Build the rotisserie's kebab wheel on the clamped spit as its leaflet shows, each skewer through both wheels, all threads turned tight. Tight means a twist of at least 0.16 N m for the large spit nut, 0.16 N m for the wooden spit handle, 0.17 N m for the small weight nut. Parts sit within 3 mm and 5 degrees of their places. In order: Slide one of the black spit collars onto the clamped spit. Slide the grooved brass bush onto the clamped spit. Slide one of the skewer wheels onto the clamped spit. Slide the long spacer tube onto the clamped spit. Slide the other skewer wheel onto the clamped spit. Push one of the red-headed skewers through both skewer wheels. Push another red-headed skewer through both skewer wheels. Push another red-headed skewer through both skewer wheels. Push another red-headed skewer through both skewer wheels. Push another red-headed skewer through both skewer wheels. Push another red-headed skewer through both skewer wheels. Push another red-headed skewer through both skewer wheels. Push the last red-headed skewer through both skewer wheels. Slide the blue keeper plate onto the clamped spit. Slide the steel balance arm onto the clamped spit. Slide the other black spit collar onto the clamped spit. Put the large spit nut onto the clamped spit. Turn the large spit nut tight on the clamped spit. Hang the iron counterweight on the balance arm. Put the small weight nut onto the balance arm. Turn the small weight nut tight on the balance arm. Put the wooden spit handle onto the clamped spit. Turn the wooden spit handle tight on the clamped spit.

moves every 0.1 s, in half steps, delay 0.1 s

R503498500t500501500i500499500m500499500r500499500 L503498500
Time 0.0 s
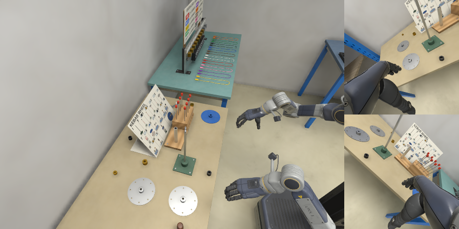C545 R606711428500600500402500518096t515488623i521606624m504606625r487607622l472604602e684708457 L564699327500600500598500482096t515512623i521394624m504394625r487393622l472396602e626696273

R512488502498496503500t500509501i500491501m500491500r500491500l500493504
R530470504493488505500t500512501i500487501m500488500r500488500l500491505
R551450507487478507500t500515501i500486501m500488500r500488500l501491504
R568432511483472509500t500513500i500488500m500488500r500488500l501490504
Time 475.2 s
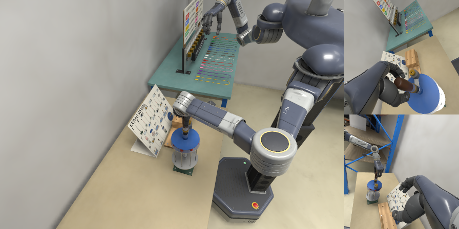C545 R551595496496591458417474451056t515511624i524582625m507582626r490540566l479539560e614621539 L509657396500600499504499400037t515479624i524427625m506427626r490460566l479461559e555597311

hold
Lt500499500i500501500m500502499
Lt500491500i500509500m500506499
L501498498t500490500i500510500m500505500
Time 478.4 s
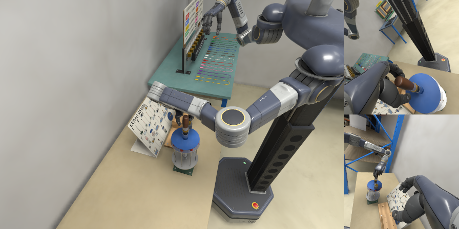C545 R551595496497591458417474451056t515511624i524582625m507582626r490540566l479539560e614621539 L508657397500600501414500448040t516482624i524426625m506427626r490459566l479461558e537599334

L506500489497442500500e534508445
L508500486500414500500e550506422
L506498489503406500500t500499500l500500501e558506421
L505498494503404500500e562506429
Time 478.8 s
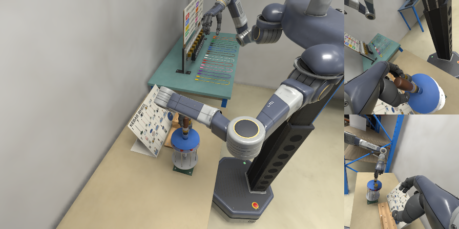C545 R551596497497591458417474451056t515511624i524582625m507582626r490540566l479539560e614621539 L509658396500600499447499415038t515480624i524427625m506427626r490459566l479460559e544600324

L503498500500404500500e556490440
L503498502500428500500
L502498501502466501500
hold
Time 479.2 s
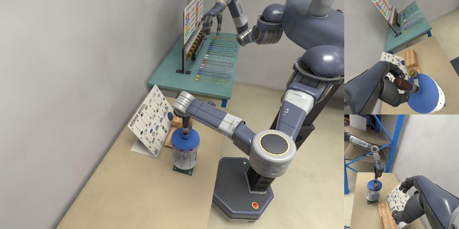C545 R551595496496591458417474451056t515511624i524582625m507582626r490540566l479539560e613621539 L509657396500600499503499400038t515479624i524427625m506427626r490459566l478461559e555598311

hold
hold
Lt500492500i500505500m500506500
Lt500490500
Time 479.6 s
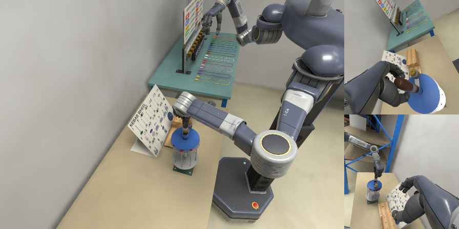C545 R551595497497591458417474451056t515511624i524582625m507582626r490540566l479539560e613621539 L508657396500600500505500400037t515479624i524427625m506427626r490459566l478461559e556598310

Lt500496500i500505500m500506500
Lt500501500i500501500m500506500
Lt501486496i499508498m500507497r500500499l500500499
Lt503470490i498515496m500513494r500500497l500500497
Lt504468488i498515495m500513493l501500497
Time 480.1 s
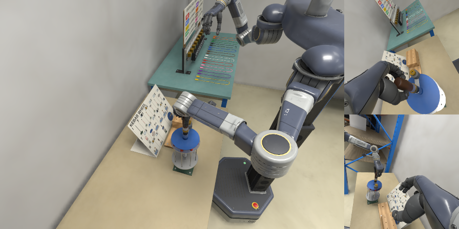C545 R551595497496591458417474451056t515511624i524582625m507582626r490540566l479539560e613621539 L509657396500600500505500400026t515474624i524432625m506434626r490460566l478461559e556598310

Lt503472490i498513496m500511495r500500497
L503498500500516500500i498515496m500513495r500500497l501499498
L503498500500544500500l501499498
L503500500500564500500t502471489i498516495r500500497l500500498e460508540
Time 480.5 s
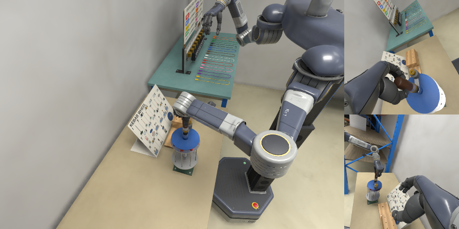C545 R551595496496591458417474451056t515511624i524582625m507582626r490540566l479539560e613621539 L508657395500600500495500400023t517471624i523431625m506434625r490460562l479460556e553600313

L506500499500572500500t500469487i498518494m499514494l500500498
L508500499500574500500t496467486i499520494r500499497l500500498
L510498497498574499500i499522493l500499498e453496559
L510498497498574499500t492469486r500499498l500499498e452486564
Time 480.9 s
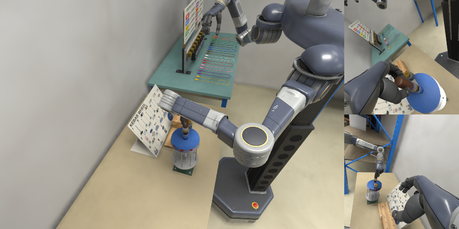C545 R550596497497591458417474451056t515511624i524582625m507582626r490540566l479539560e614621539 L508657396499600500452500412021t523470624i523430626m504437624r490460559l479460553e546601320

L508498496498574499500t489471487i497521493m502510495r500499498e458490566
L509498495498558499500t485473489i498520494m503508497l500499499e469492552
L512498492498530499500t481475490i499519494m503505497r500499499
Lt481475490i499520494m502504498r500499499
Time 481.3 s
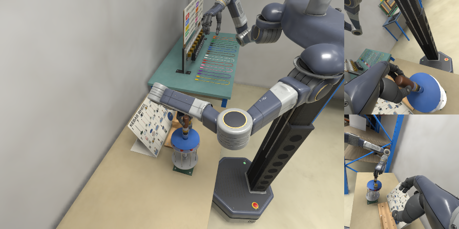C545 R550596497497591458417474451056t515511624i524582625m507582626r490540566l479539560e614621539 L507658397499600501417500445019t527469623i523429626m504441624r490458557l478459551e538599332

Lt487476491i499516496m501501499
Lt505487496i498515496m500502500
L501498493502498501500t514494500i498512497m500505499
L498500493
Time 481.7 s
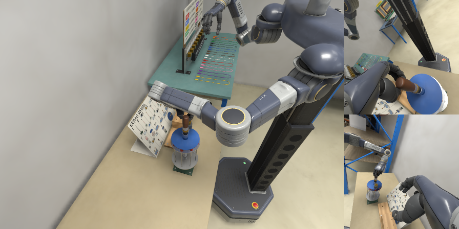C545 R551596497496591458417474451056t515511624i524582625m507582626r490540566l479539560e614621539 L509657398500600501414500448001t501455618i524435625m506442623r490457556l478458551e538599333

Lt513492498m500505498
Lt512491498i499512497
Lt511491498m500505498
L502500497500500500500
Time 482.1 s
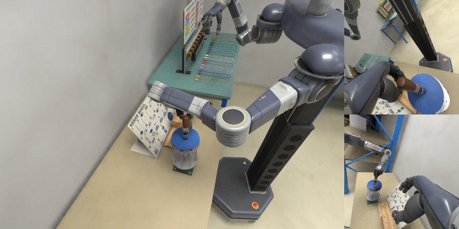C545 R551596497497591458417474451056t515511624i524582625m507582626r490540566l479539560e614621539 L508657399500600503415501448000t504455619i524436625m506444623r490457556l478458551e538599333

L504500495t511490497i498513496
Lt509489497i497512497m499505498
Lt511489497i497513497m499506498
Lt510490497i498512496
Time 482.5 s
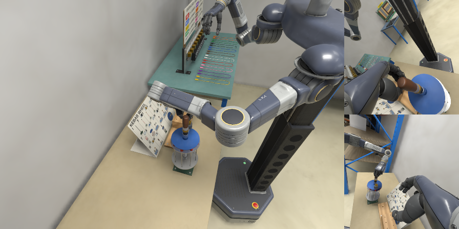C545 R551596497497591458417474451056t515511624i524582625m507582626r490540566l479539560e613621539 L508657399501600503414502448000t506455620i524438625m506444623r490457556l478458551e537600334

Lt510497499i499508497m500500499r500500502l501501501
Lt508512503i499497499m500490501r500501504l501502505
Lt506522504i500490500m500483502r500502508
Lt506524504i500488500m500484502r500501505l500502506
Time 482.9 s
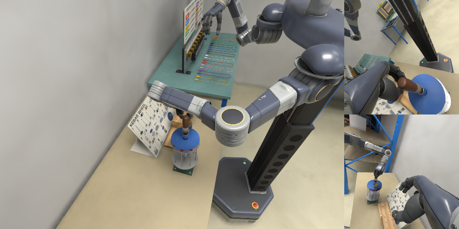C545 R551596497496591458417474451056t515511624i524582625m507582626r490540566l479539560e614621539 L509657400501600503414502448002t507457620i524438625m506442624r490458558l479459553e537600334

L502500488t509521503l500501504
Lt507511501i500497500m500497500r500500502
Lt502501500l500500502
L503498500499496502500t499497500r500500502
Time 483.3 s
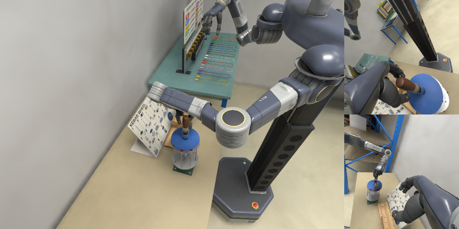C545 R551595496497591458417474451056t515511624i524582625m507582626r490540566l479539560e613621539 L508657398500600503415502448042t516483625i524426625m506427626r490459563l479461559e538599334

L506498487493466499500t498496500r500500502
L511498470491430498500r500501501e545502428
L510498472498412499500e557500415
L507498485502408501500e561502423
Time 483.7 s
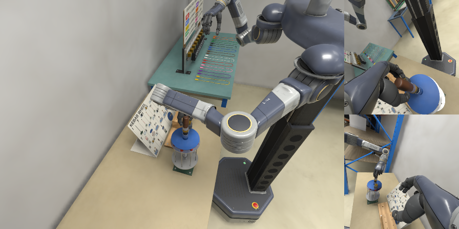C545 R551596497497591458417474451056t515511624i524582625m507582626r490540566l479539560e614621539 L509657395500600498438499422038t515480625i524427625m506427626r490460566l478461560e545599321

L505498494500406500500e560500435
L501498498500410500500m500503499e554490446
L498500499502442501500
Lm500505499
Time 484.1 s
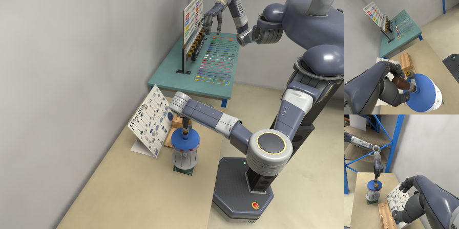C545 R551595496496591458417474451056t515511624i524582625m507582626r490540566l479539560e614621539 L510657394502600499494499400040t515480625i524427625m506423626r490460566l478461560e555599311

L500500497m500505499
L502500497500500500500m500505499
Lm500505499
Lt500496500i500503500m500503499
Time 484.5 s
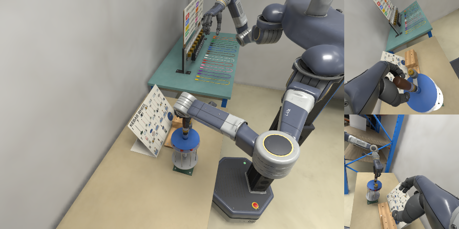C545 R551596497497591458417474451056t515511624i524582625m507582626r490540566l479539560e613621539 L510657394501600500503500400039t515480625i524427625m506425626r490460566l478461560e556598309

Lt500495500i500510500m500501500
Lt500495500i500504500
Lt500495500i499499500
Lt500495500
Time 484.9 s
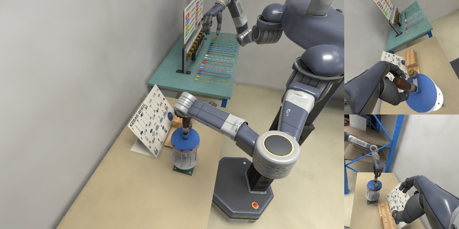C545 R551595497496591458417474451056t515511624i524582625m507582626r490540566l479539560e613621539 L510657394501600500503500400033t515475625i525430626m506425626r490460566l478461560e557598309

Lt500495500
Lt500493498i499508499m500506499l501500499
Lt502481493i499515497m499513496r500500498l501500497
Lt503470486i498521494m499519493r500500497
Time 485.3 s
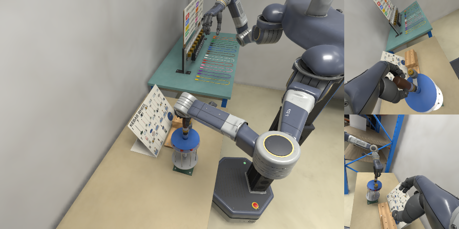C545 R551595497496591458417474451056t515511624i524582625m507582626r490540566l479539560e613621539 L510657394501600500503500400026t515468624i524429626m506425626r490460566l479461559e557598309

Lt504468484i497522493m499520492l501500497
L502498494500502500500t504468484i497522493m500521492r500500497l501500497
L501498496500526500500r500500497
L501500496500556500500l500500498e468510531
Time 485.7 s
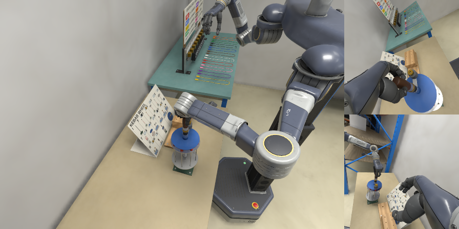C545 R551595497496591458417474451056t515511624i524582625m507582626r490540566l479539560e613621539 L510657394501600500502500400021t516465623i524431625m505426625r491460562l480461556e557598309

L501498496500570500500i496520493r500500497l500500498
L502498497499572502500
L501500496499572502500t499470485i497517494r499499497l500499498e452494554
L497500498500572500500m500523492
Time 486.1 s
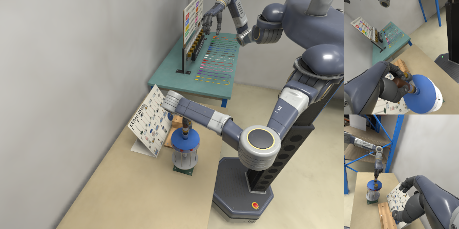C545 R551595497496591458417474451056t515511624i524582625m507582626r490540566l479539560e613621539 L511657394501600499457500410013t521461621i523439624m506428625r491460559l479461553e549601318

L491498498500570500500t497484492i499510497m499518494
L490500500500566500500t497489495i498510497m499514496r500499499l500499499e459484562
L490500500499544502500t496492497i498509498m499511497e475486541
Lt495497500i499507499m500508498r500499499l500499499e488492518
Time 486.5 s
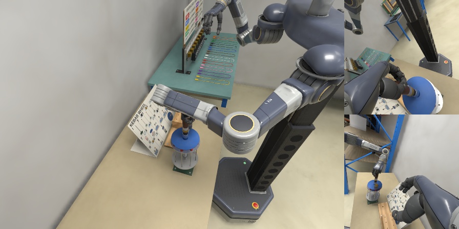C545 R551595497496591458417474451056t515511624i524582625m507582626r490540566l479539560e613621539 L511657393501600499417501444000t523449618i523441624m506435624r490459557l479460552e540599330

Lt494503502i500505499m500506499r500499499l500499499
Lt493506502i500503499m500504499r500498499
L498500499500500500500t493508503i500502500m500503500
Lm500503499
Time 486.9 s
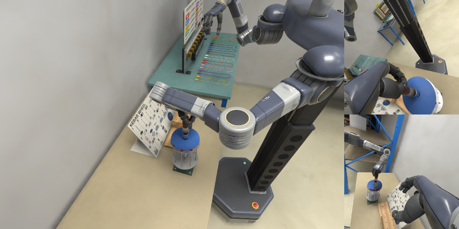C545 R551595496496591458417474451056t515511624i524582625m507582626r490540566l479539560e613621540 L511657393501600499413500450000t523452620i523441624m506435625r490458556l478458551e538598332

Lt494504502
Li500502499m500504499
hold
Lt494507502i500500499m500503499r500500501l500500501
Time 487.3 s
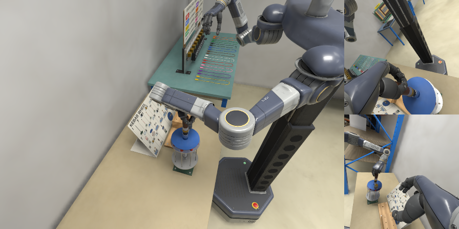C545 R551595496496591458417474451056t515511624i524582625m507582626r490540566l479539560e613621539 L511657393501600499413500451001t522454621i523442625m506435625r490457556l478458551e538598331

Lt494515503i500493501m500498500r500501504l501503503
Lt494522503i501487501m500493500r500502509l501502505
Lt494524503i500487501m500493500r500502505l501502507
Lt494520501m500494500
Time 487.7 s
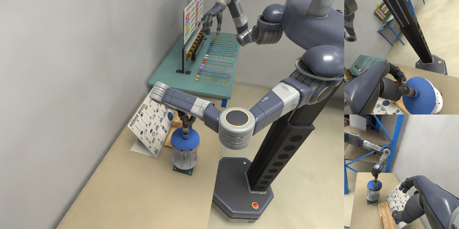C545 R551595496496591458417474451056t515511624i524582625m507582626r490540566l479539560e613621539 L511657393501600498413500450016t520464623i523435625m506432625r490459560l479461554e538598331

Lt498508500m500498500r500500502
L506498499t500501500l500500502
hold
L495500506500470503500r500500502
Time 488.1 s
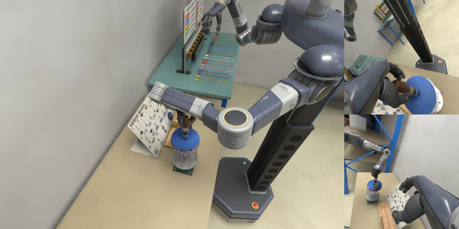C545 R551596497496591458417474451056t515511624i524582625m507582626r490540566l479539560e613621540 L510657394501600499413500451039t515481624i523428625m506427625r490459564l479461559e538598331

L482502516502430504500e526512462
L484502513503410502500e536508445
L495500503502406501500e552506432
L501498498502404501500e558500431
